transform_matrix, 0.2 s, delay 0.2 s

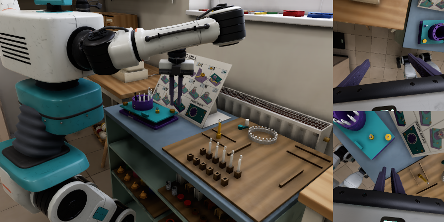R 399 -219 860, 1 1 -100, 54 -84 0, 16. L 399 324 1007, 0 0 -100, 0 -100 0, 128. Base. Camera -358 -750 1236, 73 55 -41, 61 -79 1
right matrix: 0.839 0.544 0.011 0.399 0.544 -0.839 0.006 -0.219 0.013 0.001 -1.000 0.860; gripper: 0.016
left matrix: 1.000 0.001 0.000 0.399 0.001 -1.000 -0.002 0.324 0.000 0.002 -1.000 1.007; gripper: 0.128
base: 0.000 0.000 0.000

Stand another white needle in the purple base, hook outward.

right matrix: 0.987 0.158 -0.003 0.356 0.158 -0.987 0.000 -0.323 -0.003 -0.001 -1.000 0.850
left matrix: 1.000 0.001 0.001 0.399 0.001 -1.000 0.000 0.324 0.001 0.000 -1.000 1.007
